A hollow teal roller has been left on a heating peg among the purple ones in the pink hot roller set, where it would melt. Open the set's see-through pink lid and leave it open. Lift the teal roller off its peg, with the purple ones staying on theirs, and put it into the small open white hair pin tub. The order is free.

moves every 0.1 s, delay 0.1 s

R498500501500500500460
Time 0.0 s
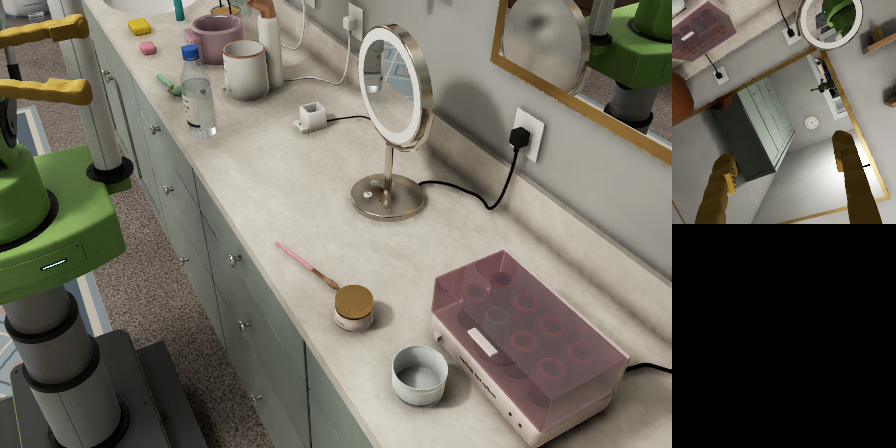C539 R437570407596507527475477594096e336511514

R502504499495499500460
R510512497488498499460
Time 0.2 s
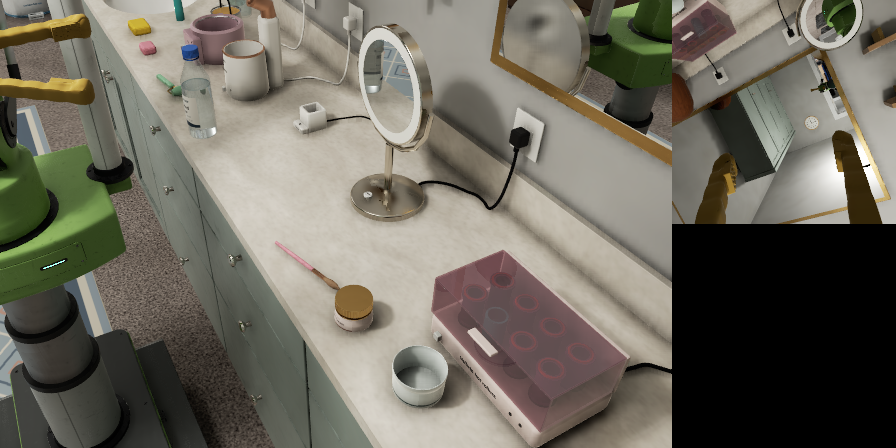C539 R438571406596507527475479594093e336511513

R521520494479496498460
R529527492472494498460
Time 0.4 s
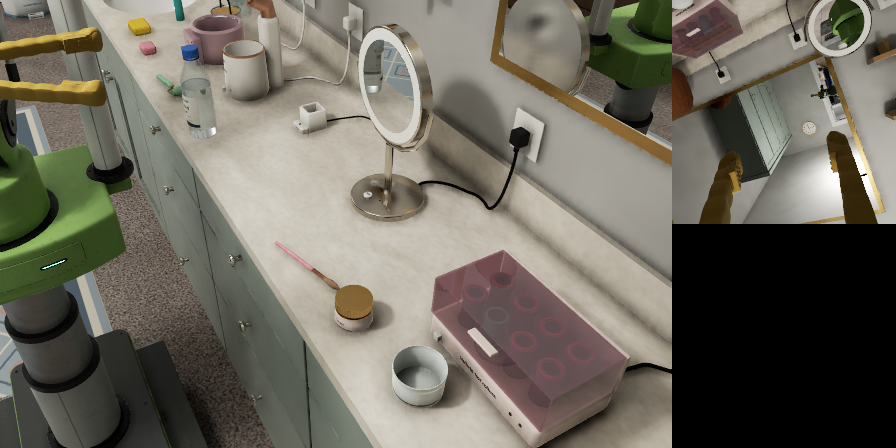C539 R444576405595511529471498596073e335509507

R533530492468492498460
R534532492466491497460
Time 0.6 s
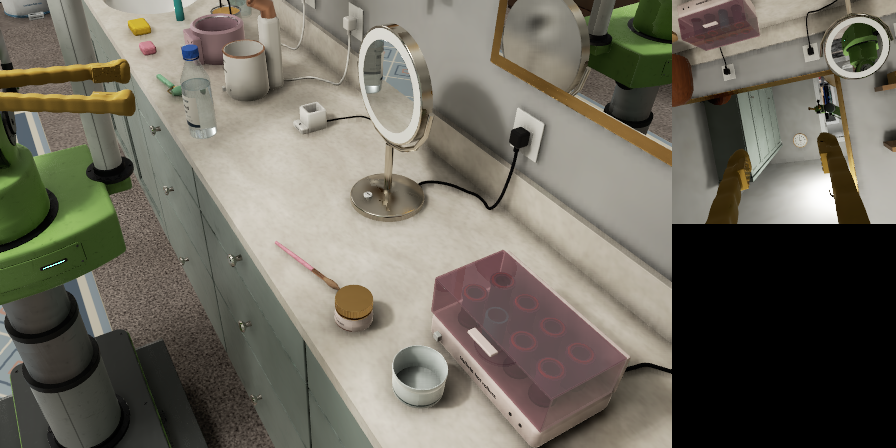C539 R450581403594515531467515593059e336507498

R534532491466490497460
R534532491466489497464
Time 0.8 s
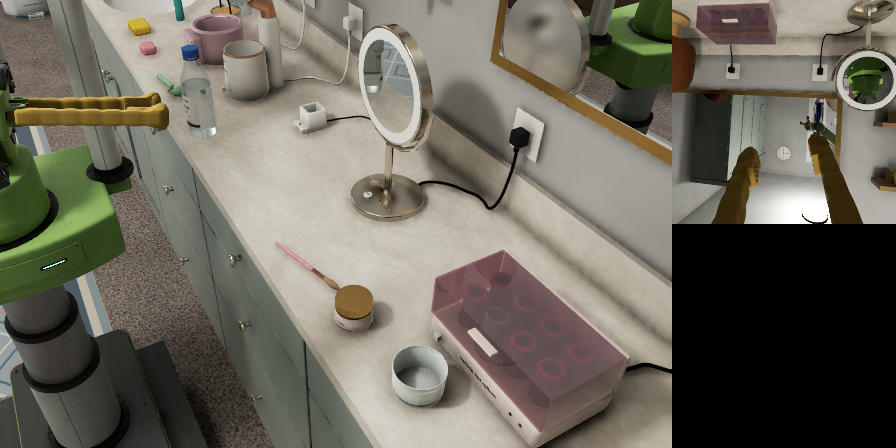C539 R457587402592521533461537584041e338504488

R533531492467488496500
R533531492467488496500
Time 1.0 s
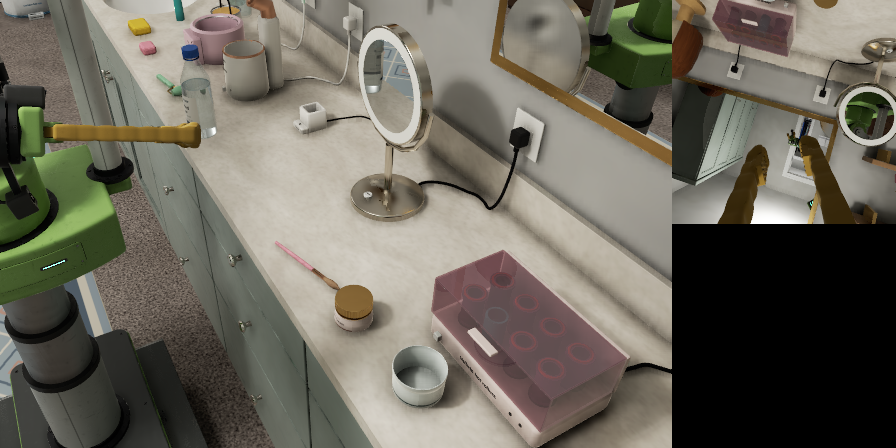C539 R465594400590527535456557570023e342503479

R533530491467487496500
R533530492468486495500
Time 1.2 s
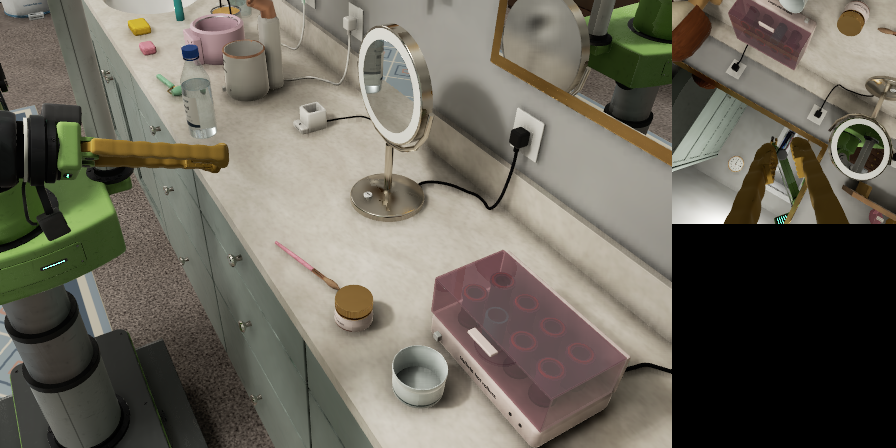C539 R472600398587533536452572550014e346503471

R533530492468485494500
R533529491469485494500
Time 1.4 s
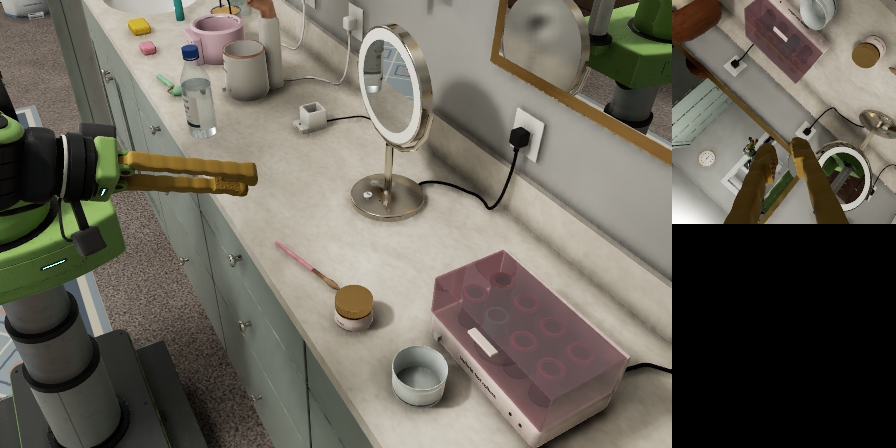C539 R479607396585537538451583527014e352503463

R532529492469484494500
R532529492469484494500
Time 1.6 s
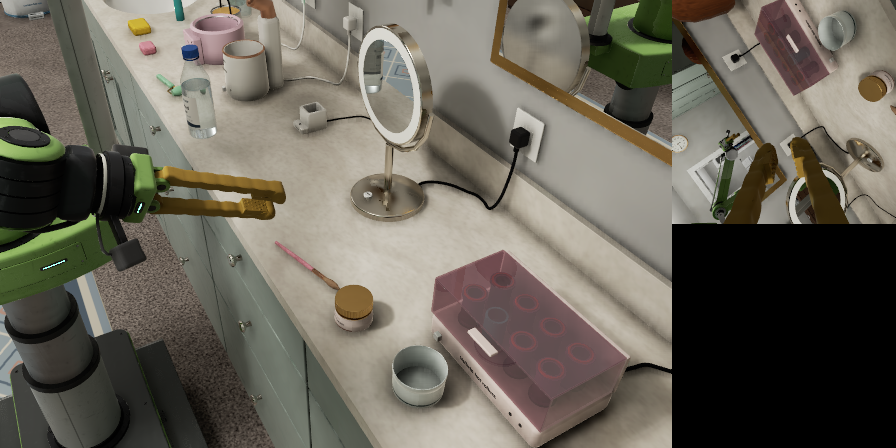C539 R487613394582542538453588503014e358504456

R532529492470483494500
R531528492470482494500
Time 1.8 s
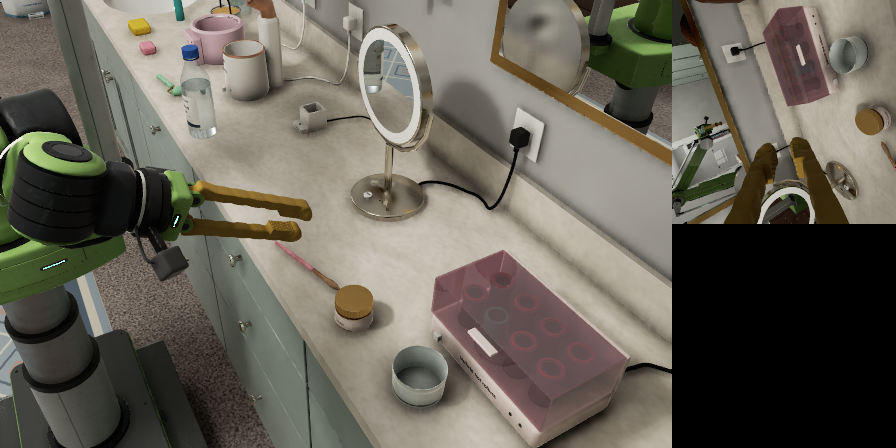C539 R495620392579549538460587472014e364506450

R531528491471481493500
R531527492471481493500
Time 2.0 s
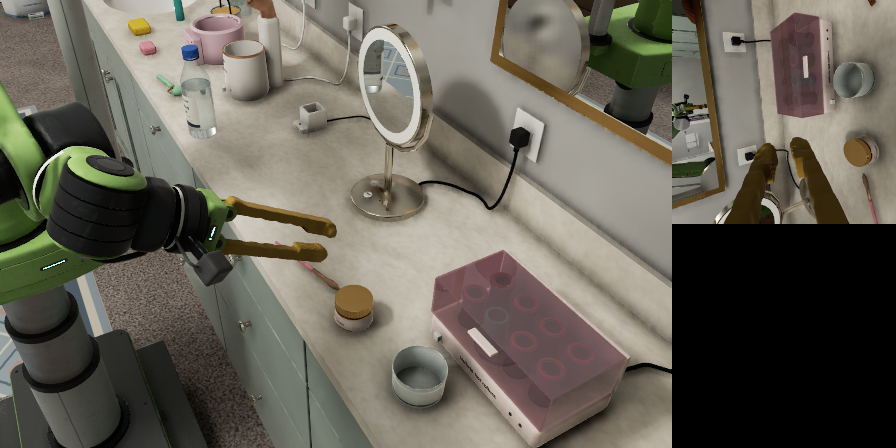C539 R502626390576553539470581449014e370508445

R531528492472481493500
R531527492472480493500
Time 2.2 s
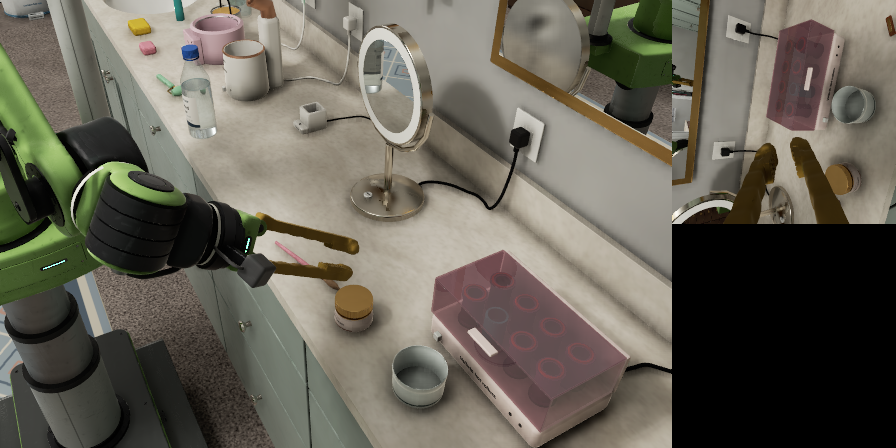C539 R507631389574556538478573435014e376510441

R531528491472479493500
R531527491473479493500
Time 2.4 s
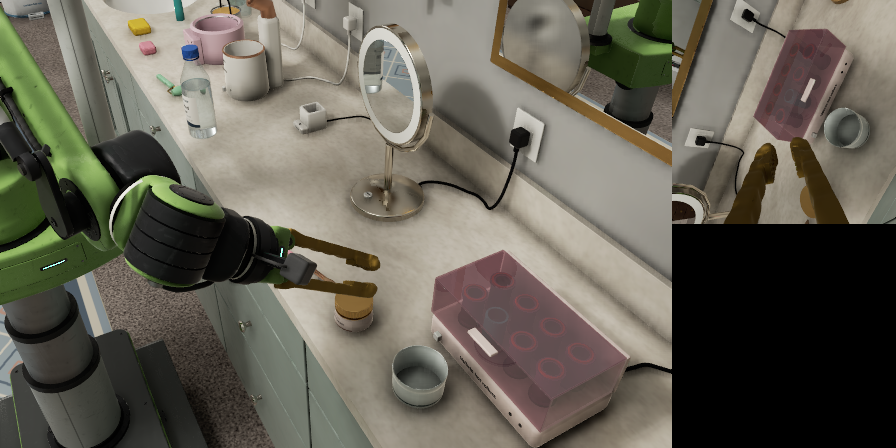C539 R516638386570561537497555416014e383513436

R531527493473478492500
R531527492474478492500
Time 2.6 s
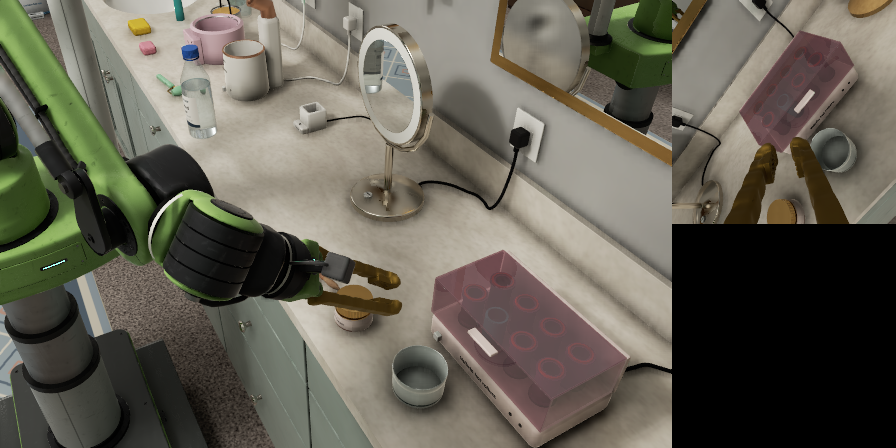C539 R523644384567564536513538408014e389516433

R530526492475478493500
R529525492475478493500
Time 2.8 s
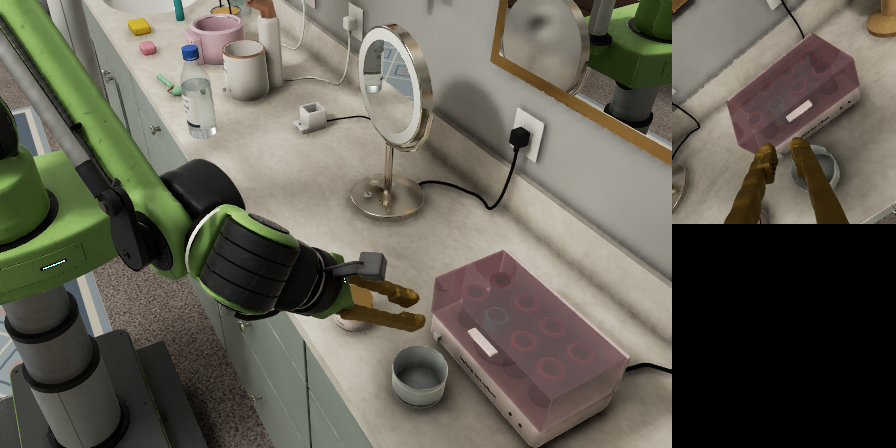C539 R528648383565567536526525407014e396520430

R524521494479481494500
R518515496485486495500
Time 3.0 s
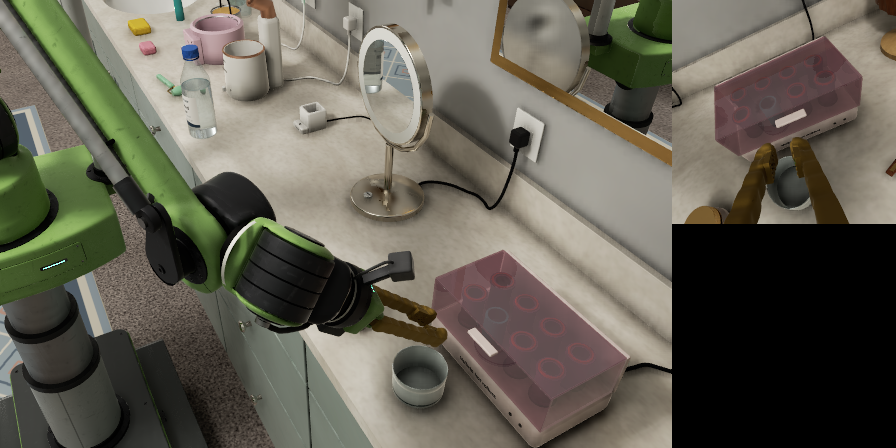C539 R535654381563570534542506410014e401523427

R510509497491492497500
hold
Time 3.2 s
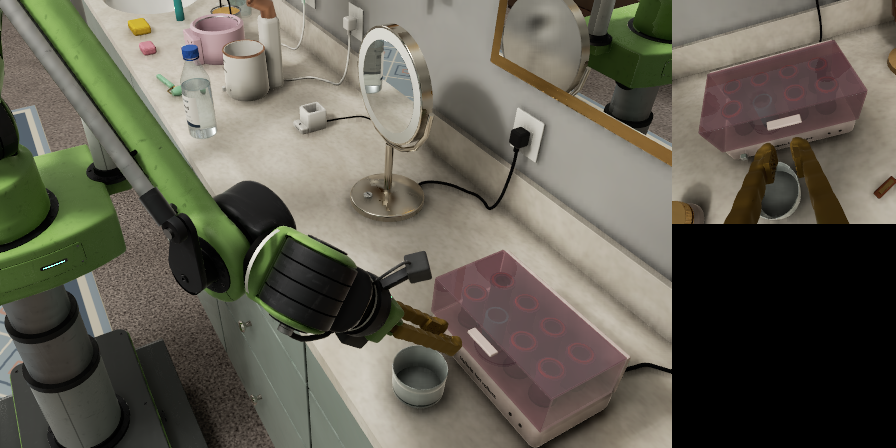C539 R536655381562571533546501411014e403525426

hold
hold
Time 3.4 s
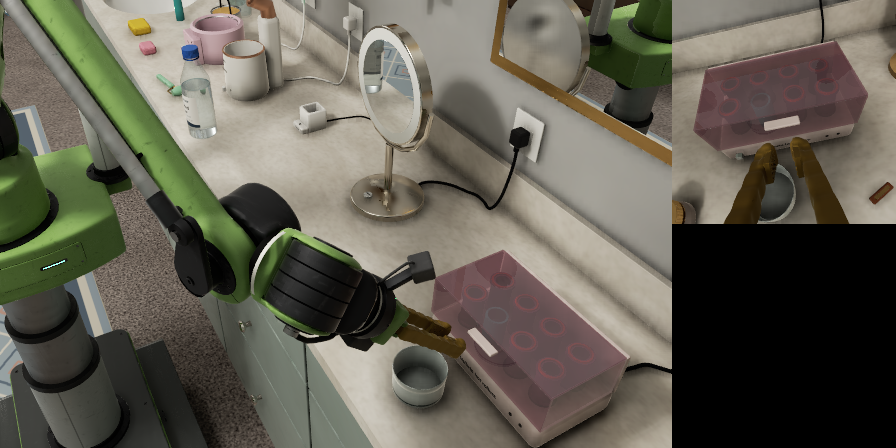C539 R536655381562571533547500412014e404525426

hold
hold
hold
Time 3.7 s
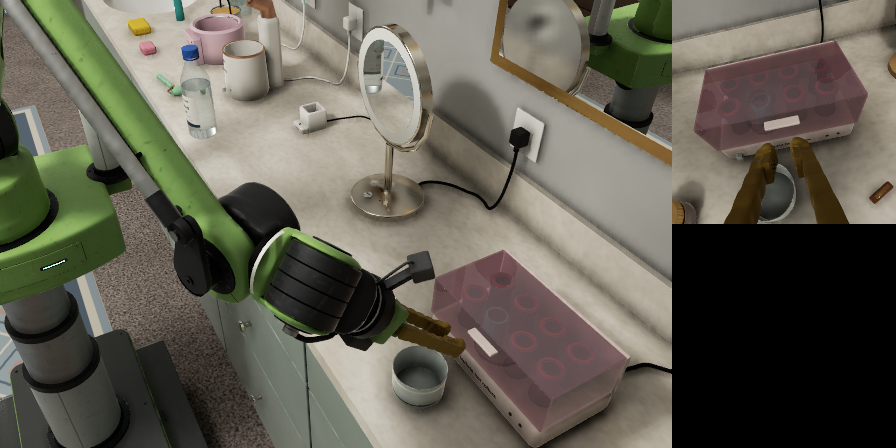C539 R536655381562571533546500411014e403525426

R497499500
hold
hold
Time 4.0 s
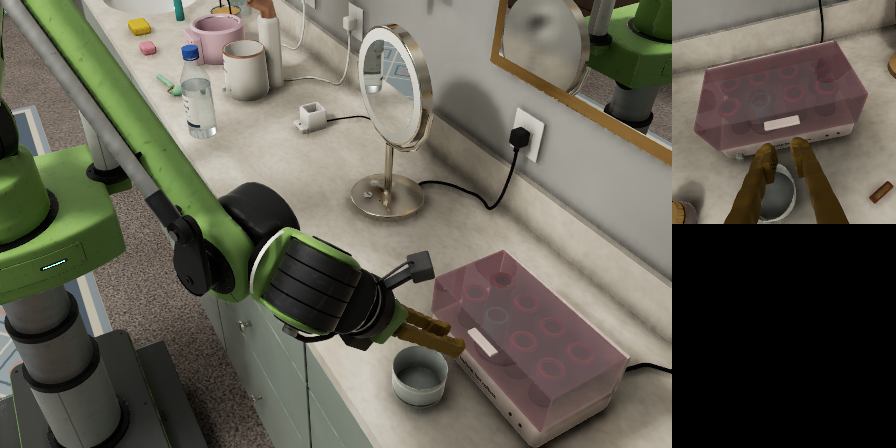C539 R536655381562571533546500411014e403525426

R499499501
hold
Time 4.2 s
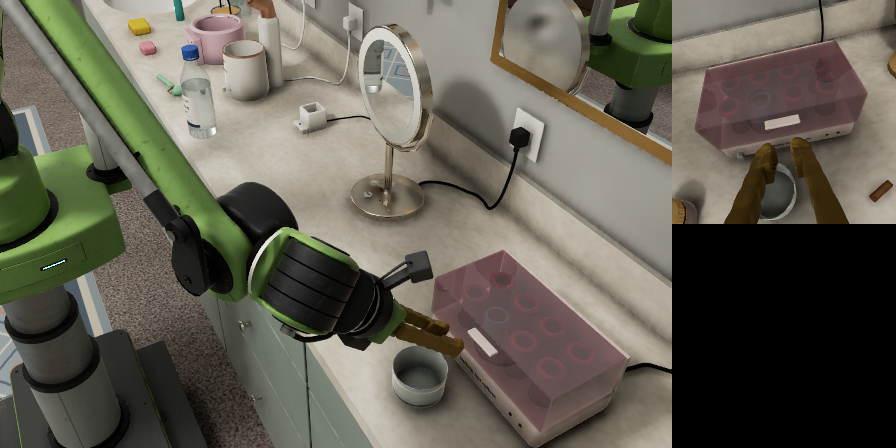C539 R536655381562571533546500411014e403525427

R500502501
R505512504499500500500
R511522507
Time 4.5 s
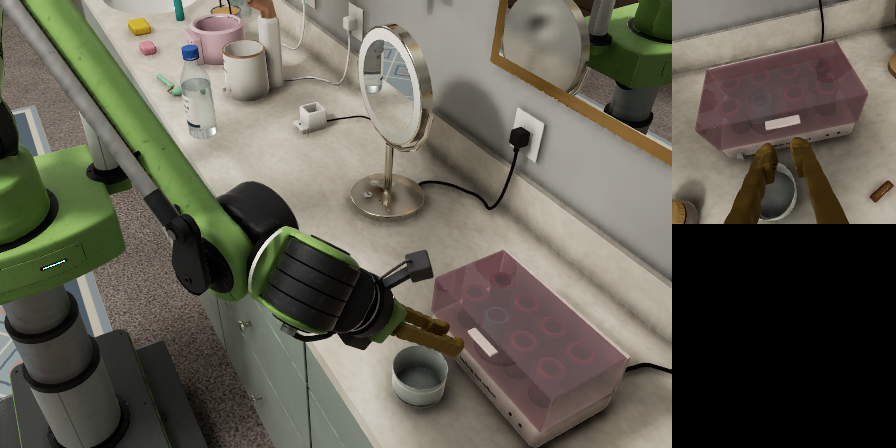C539 R537657381563571533546500411014e404526426

R517529510
R519530510
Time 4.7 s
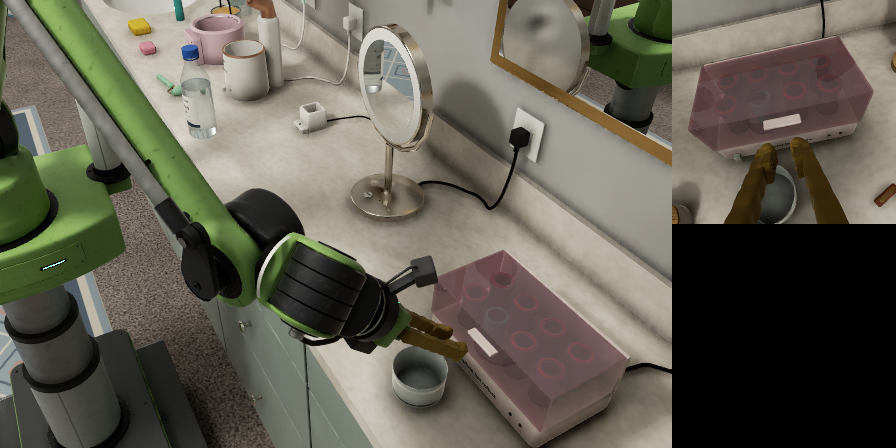C539 R539661383562571532546500411014e409529425

R518526510
R515519509
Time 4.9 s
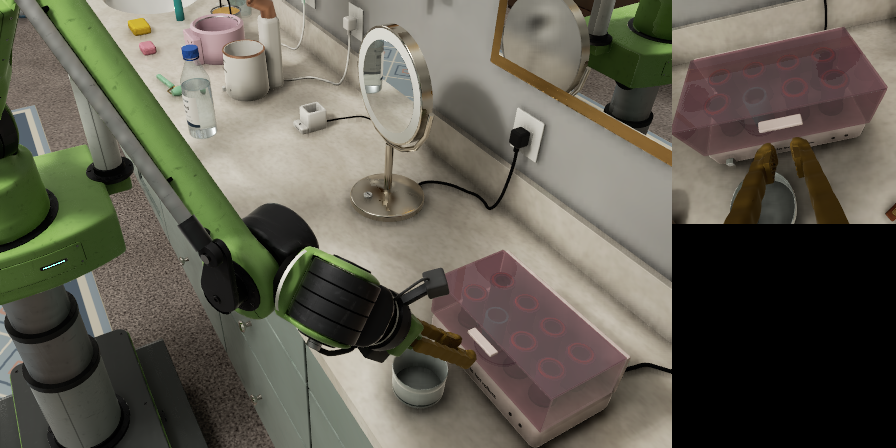C539 R544668385563571532546500411014e414533424

R509506506
R505496504
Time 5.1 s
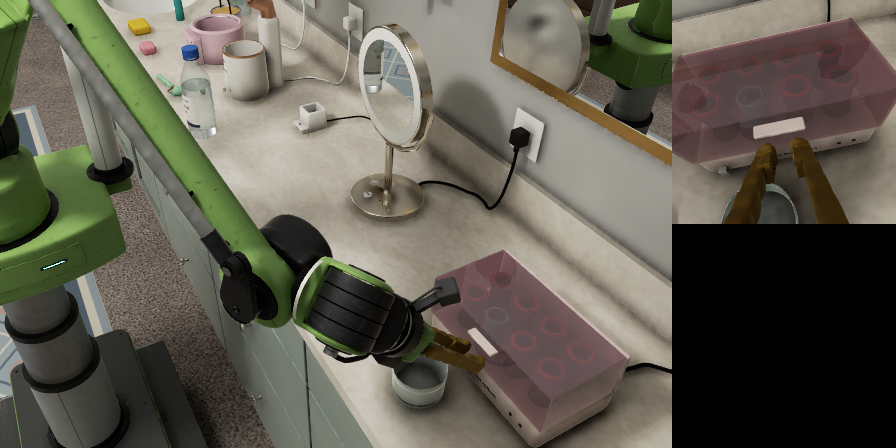C539 R547671386562571532546500411014e416535423

R501489502
R498484500
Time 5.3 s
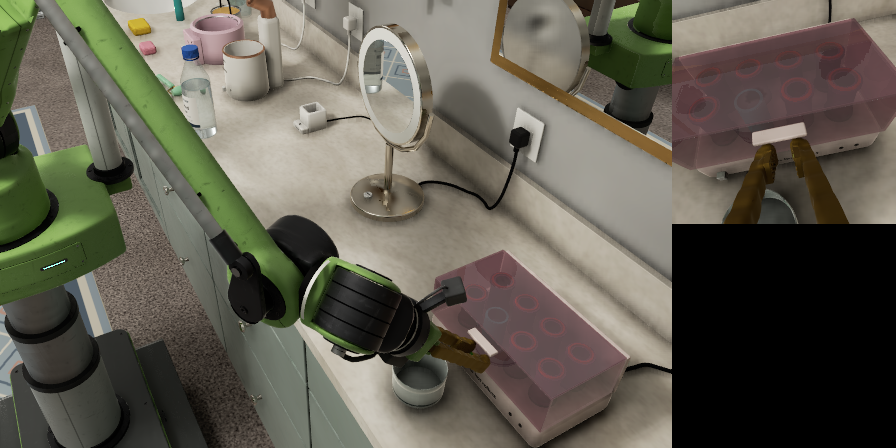C539 R548670387562571532546500411014e415534424

R497479499
R498473500500500499500
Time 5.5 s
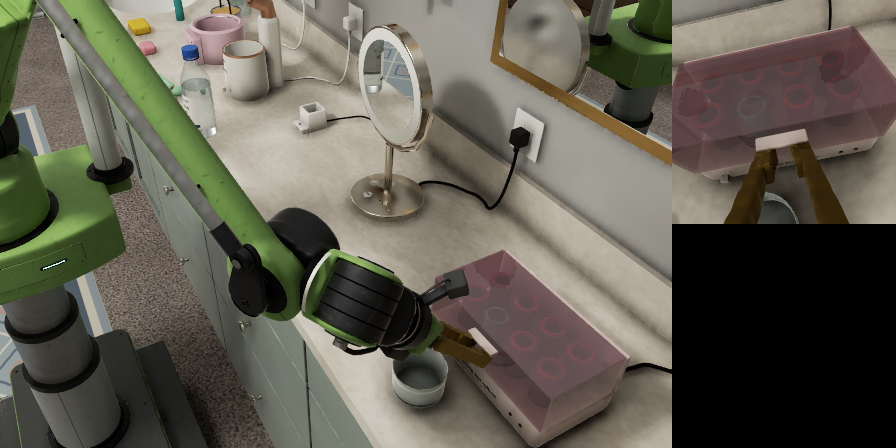C539 R548667387562571532546500411014e413532425

R502465502
R505459504
